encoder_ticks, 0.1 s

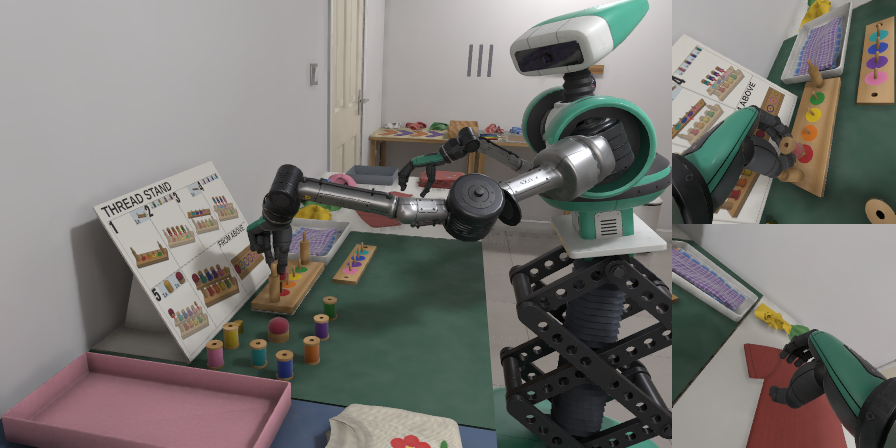R joints -9 48 16 144 28 -71 34, 451 -293 113, 27 -1 -96, 96 -5 27, 47, tips 14 16 124, 21 78 125, 4 78 125, -13 78 122, -28 80 110. L joints 75 36 -36 46 80 -78 -55, 674 332 86, -2 -4 -100, -64 76 -2, 16, tips 15 -30 124, 24 -63 126, 6 -58 124, -10 -43 56, -22 -42 51. Torso joints 185. Base. Camera 331 1307 496, 21 -93 -30, -97 -22 1
1946,2592,2229,3683,2369,1245,2435,47,14,16,124,21,78,125,4,78,125,-13,78,122,-28,80,110,2897,2463,1642,2567,2963,1163,1423,16,15,-30,124,24,-63,126,6,-58,124,-10,-43,56,-22,-42,51,185,0,0,2048

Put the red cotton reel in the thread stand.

1946,2592,2230,3683,2369,1245,2435,47,15,16,124,21,78,125,4,78,125,-12,79,122,-28,79,110,2896,2461,1642,2564,2963,1165,1421,1,18,-55,115,21,-47,120,6,-49,120,-10,-43,55,-21,-41,51,185,0,0,2048
